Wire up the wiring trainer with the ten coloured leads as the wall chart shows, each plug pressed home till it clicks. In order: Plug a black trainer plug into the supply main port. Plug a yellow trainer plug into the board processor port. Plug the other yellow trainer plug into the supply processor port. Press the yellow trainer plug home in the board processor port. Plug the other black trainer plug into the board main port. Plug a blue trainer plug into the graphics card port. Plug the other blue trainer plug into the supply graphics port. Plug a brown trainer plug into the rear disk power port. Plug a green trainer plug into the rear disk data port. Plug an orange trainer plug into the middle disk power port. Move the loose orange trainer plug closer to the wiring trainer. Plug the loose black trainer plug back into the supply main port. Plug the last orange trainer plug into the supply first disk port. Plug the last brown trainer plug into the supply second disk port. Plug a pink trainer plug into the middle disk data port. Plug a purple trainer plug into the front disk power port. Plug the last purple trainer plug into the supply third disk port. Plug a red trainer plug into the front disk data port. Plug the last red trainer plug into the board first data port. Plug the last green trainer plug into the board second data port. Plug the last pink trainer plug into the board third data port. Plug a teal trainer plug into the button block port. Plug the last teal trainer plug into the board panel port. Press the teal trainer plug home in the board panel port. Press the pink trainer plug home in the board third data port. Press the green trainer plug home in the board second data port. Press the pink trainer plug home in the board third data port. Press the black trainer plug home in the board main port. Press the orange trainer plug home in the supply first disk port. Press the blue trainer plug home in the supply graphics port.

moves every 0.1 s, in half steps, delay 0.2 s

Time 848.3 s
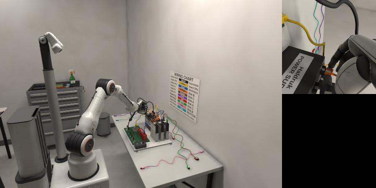C517 R518664639583547530466500594007t525546654i525588656m509562605r486557594l470555584e444568513

Rm500500495r500500496l501501496
Rt500508497i501490496m500500495r500500496
R500498497497500500500t501509497m500500496r500501496l500501497
R500500497490498500500t501508497i502490496m500500496r500501496l500501497
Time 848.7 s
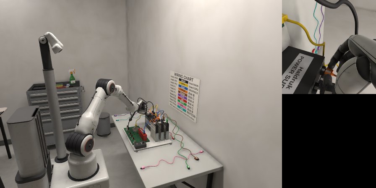C517 R518664639583547530466500594006t525547654i525585656m509561599r486557589l470557580e444568513

R500504500484496500500t501509496m500500496r500501496l500501497
R500508500489498504500t501511496i502487495m500500496r500501496l500501497
R500512497t501513495i502486494m500501497r500501497l500501497
R499514494500500503500t502515494i503484493m500502498r499501497
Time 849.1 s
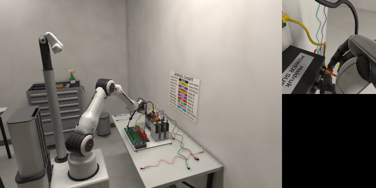C517 R518664639583548528464506593005t525547654i525585656m509561593r486558584l470558576e444568513

R501514496502500501500t503517493i504482491m500502498r499502498
Rt504518492i504481490
Rr500502499
R499510494497500500500
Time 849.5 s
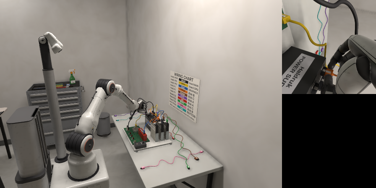C517 R518665639582550528464506593006t523547654i526585657m509563590r486559580l469559573e445569514

R499506494496500499500
R501504496
hold
hold
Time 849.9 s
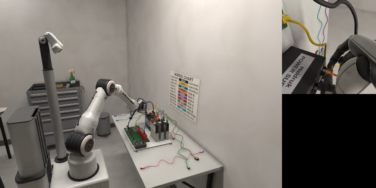C517 R518665639582550528464507593006t523547654i526585657m509564589r486561579l469559572e444568514

R501506493508502499500
R499508492517502498500
R501508493513502500500
R501508493
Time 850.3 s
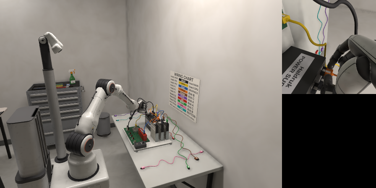C517 R518665639583549529465505593006t523547654i527585657m509564589r486561579l469559572e444568514

R501506496500500500500
R501502496498500499500
hold
hold
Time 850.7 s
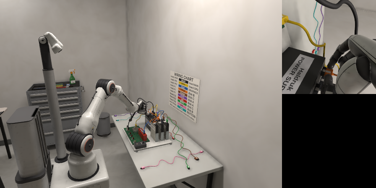C517 R518665639583547531465499594006t523547654i527585657m509564589r486561579l469559572e445569514

R499500494t503517492
R498498496t502512495i501487493m500499504r500499502l501499502
Rt502501498i500499497m500499508r500498505l501499505
Rt501494501i498507499m500499515r500497511l502496508
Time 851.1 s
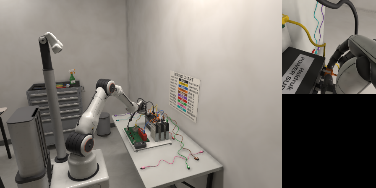C517 R518665639583547531465500594006t523547654i527585657m509564589r486561579l469559572e444568514

R498494496t501493501i498508500m499499512r500498507l501497509
R494490495t500492502i498508501
R486484492t500497500i499503500r500500503l500500504
R480482487m500500501
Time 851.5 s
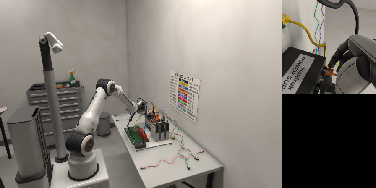C517 R518665639583547530465500594012t524543655i525591656m509562603r486557589l470555581e444568513

R477480477t500501499i500499500r500500503
R480480471i500499500r500500503
R486488479r500500502
hold
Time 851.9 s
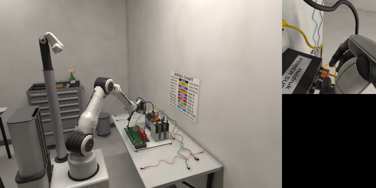C517 R515662637583547531465500594017t524540655i524594656m509561605r486557592l470555585e442565510

hold
hold
hold
R496492489
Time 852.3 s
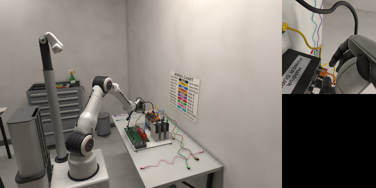C517 R512661634583547531465500594016t524540654i524594657m509561605r486557594l470555585e441563509

R492486484
R488478473
R483472464
R480460448499500504500
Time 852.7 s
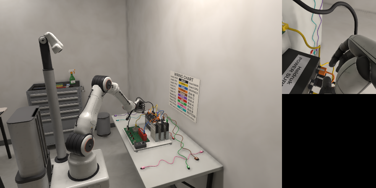C517 R511659632583547531465500594016t524540654i524594657m509561605r486557594l470555585e440562507

R480450435498502506500
R484446424498502506500i500499500
R487446420497500508500
R495450417495502509500
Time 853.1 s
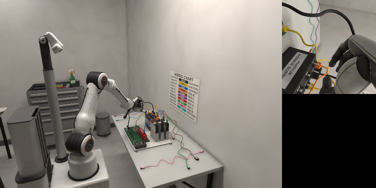C517 R507651620582549531465500594016t524540654i524594657m509561605r486557594l470555585e436554497

R500456416497502508500i500499500
R508468417497502508500
R512476420
R516484426498502503500
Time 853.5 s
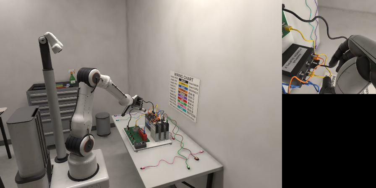C517 R506641603579553530465499594016t524540654i524593657m509561605r486557594l470555585e430546480

R517488434498502503500
R516492444
R515494456
R508498473
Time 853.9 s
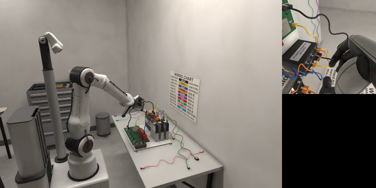C517 R508639590578555530465499594016t524540654i524593657m509561605r486557594l470555585e426543468

hold
hold
R501498498
hold
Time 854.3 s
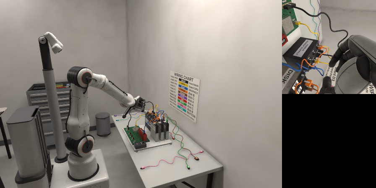C517 R510638584578556529465500594016t524540654i524593657m509561605r486557594l470555585e424542465

R501496496t500497500i500503499
R507494491502506504500
R514490483504514511500t500497500i500503500
R520490478503520518500
R526490474504526524500
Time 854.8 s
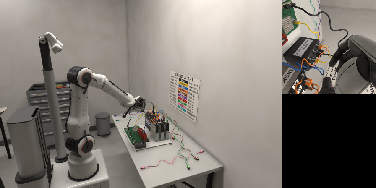C517 R510638584578556528466500594018t524539654i524595656m509561605r486557594l470555585e424542464

R531494471507530526500
R533494468508534529500
R535496466506536528500
R537496466506538528500
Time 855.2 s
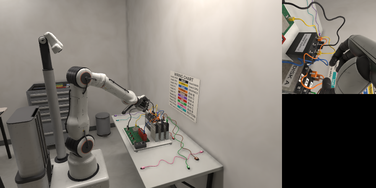C517 R515637579573567518483493598021t524537654i524597656m509562605r486557594l470555585e424542464

R539498464507538526500
R540498463509540525500
R540500460510542523500
R540500460510544523500
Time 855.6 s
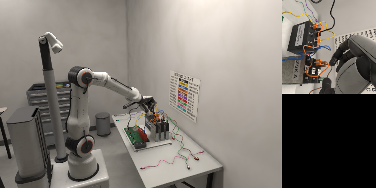C517 R521638572559581504512487598021t524537654i524597656m509562605r486557594l470555585e425542465

R538504461508544522500
R537506463507544521500
R536506465508544519500
R537506463509546517500
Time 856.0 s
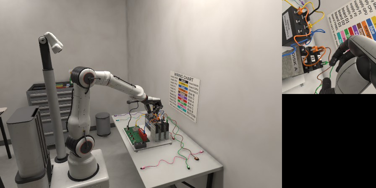C517 R530640563539592493549486586021t524537654i524597656m509562605r486557594l470555585e428543467

R534510463509546517500
R534510463508546516500
R534512463507546513500
R533512465507546513500
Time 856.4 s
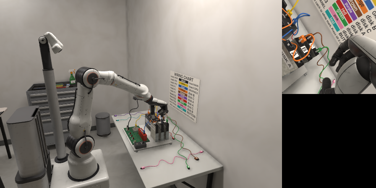C517 R536642555521597489576490564021t524537654i524597656m509562605r486557594l470555585e432544470

R531514468507544511500
R528512471507540508500
R523510475505534507500
R516508480503526505500
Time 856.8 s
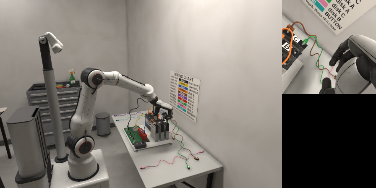C517 R543646549507599491594497534021t524537654i524597656m509562605r486557594l470555585e438546473

R511504486502518501500
R506504489502512501500
R503502492500506500500
R501498496
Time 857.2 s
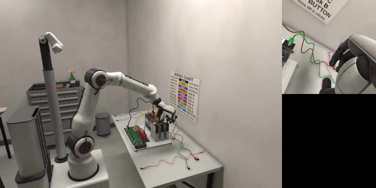C517 R547648545501600494599500514021t524537654i524597656m509562605r486557594l470555585e441547475

hold
hold
R498498499500500500500
B507506500
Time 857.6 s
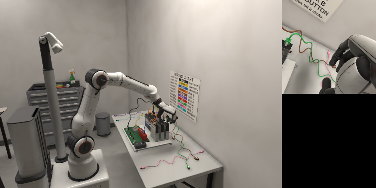C517 R547648544500600494599500511021t524537654i524597656m509562605r486557594l470555585e442547476

B518515499
B528524498
B531527498
B525522498
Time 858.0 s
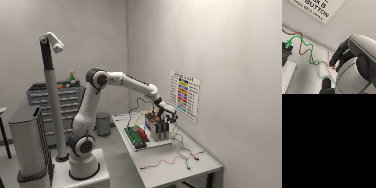C517 R549648547500600495599500511021t524537654i524597656m509562605r486557594l470555585e444547479

B514512499
hold
hold
hold
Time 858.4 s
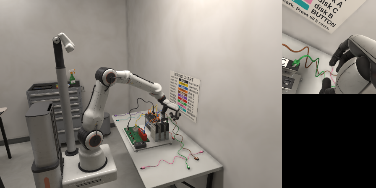C517 R557649560500600494599501510021t524537654i524597656m509562605r486557594l470555585e451547492

hold
hold
hold
R505502491502510501500
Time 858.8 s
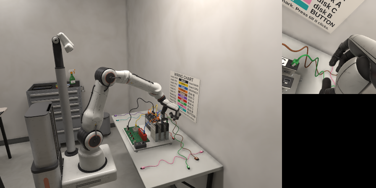C517 R556648559500600494599500510021t524537654i524597656m509562605r486557594l470555585e450547491

R510506485503520502500
R517510478505528504500
R521512473506536505500
R525516471506542505500
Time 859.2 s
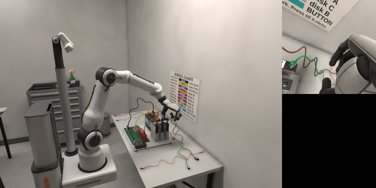C517 R557649558499600495600501505021t524537654i524597656m509562605r486557594l470555585e452548492

R528518468505546504500
R528520468506548502500
R526520467506548499500
R526522467504548498500
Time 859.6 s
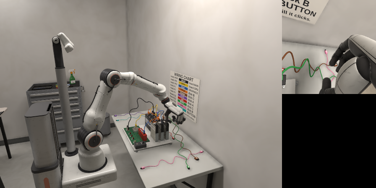C517 R563653552494600502596506473021t524537654i524597656m509562605r486557594l470555585e457551495

R528522468503548500500
R526524470502548497500
R526524470501548496500
R524526470502548494500
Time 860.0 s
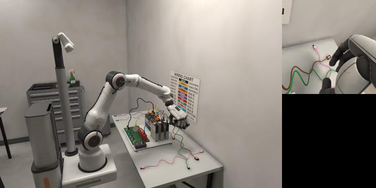C517 R568657547496600508583508444021t524537654i524597656m509562605r486557594l470555585e465555499

R526526470502548494500
R526528470501548493500
R525528471499548492500
R522530472499548489500
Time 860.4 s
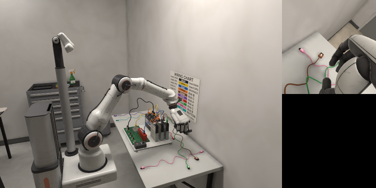C517 R576663540503599511553508416021t524537654i524597656m509562605r486557594l470555585e472561503

R524530473499546489500
R523530475497546488500
R523532475498548486500
R521532476497546485500
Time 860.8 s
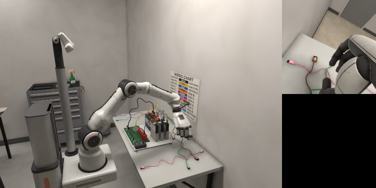C517 R581669535513599509525505403021t524537654i524597656m509562605r486557594l470555585e481570507

R523534475497546485500
R523536477498544483500
R523536477497544482500
R520536478497544482500
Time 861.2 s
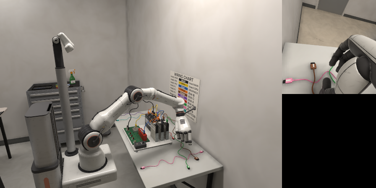C517 R587676530525597500489503401021t524537654i524597656m509562605r486557594l470555585e489581511

R519536479498542480500
R516534482498538480500
R514532486498532483500
R512524489498524486500
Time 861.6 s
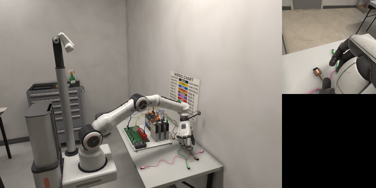C517 R593684525535593488457505410021t524537654i524597656m509562605r486557594l470555585e497595513

R509518492500516490500
R507510495501508493500
R504506495500506497500
R500500497
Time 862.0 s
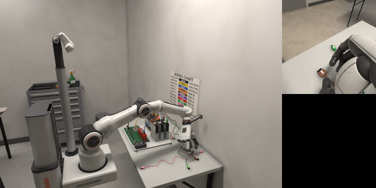C517 R596690521543588477438510422021t524537654i524597656m509562605r486557594l470555585e500606514

hold
hold
hold
R503506487500504497500
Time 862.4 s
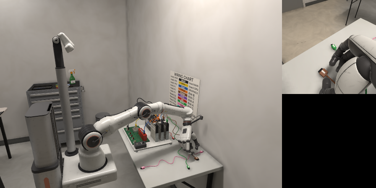C517 R597691521543587476436511424021t524537654i524597656m509562605r486557594l470555585e501608514

R509514476498506496500
R508524473498508496500
R506530479500508497500
R502532488
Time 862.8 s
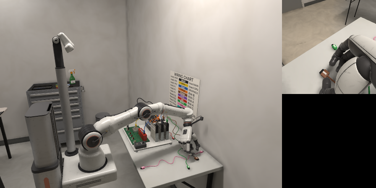C517 R597692519543586475434511425021t524537654i524597656m509562605r486557594l470555585e502610513

R501526493
R500518497
R500512497
R498508499
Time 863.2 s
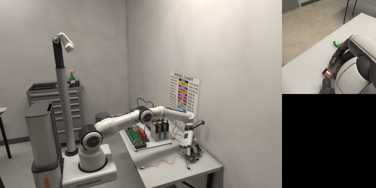C517 R599699516543586472431512428021t524537654i524597656m509562605r486557594l470555585e504615513

R498504499
hold
hold
R498500499t500505500i500497500
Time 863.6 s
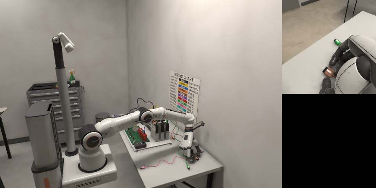C517 R599702516544586473432512428021t524537654i524597656m509562605r486557594l470555585e504617513

Rt500507500i500495500
Ri500495500
Rt500502500i500495500
Ri500495500
Rt500500501i500495500
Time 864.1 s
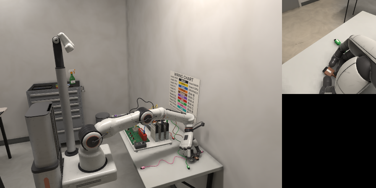C517 R599702516544586473432512428013t524543654i524593656m509561605r486557594l470555585e504617513

Rt500502500i500495500
Rt500503500i500495500
Rt500504500i500495500
Rt501502498i501497498m500501500r500500499l500500499
